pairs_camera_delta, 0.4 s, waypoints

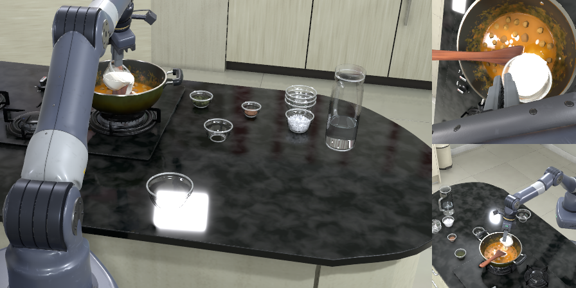R -260 -220 1739, -12 64 76, 52 70 -50, 5. Camera 861, 4 -87 -49

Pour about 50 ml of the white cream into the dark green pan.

position x=+8 y=-1 z=-1 rotation rx=-0.2 ry=-4.7 rz=+7.5 grip=-5
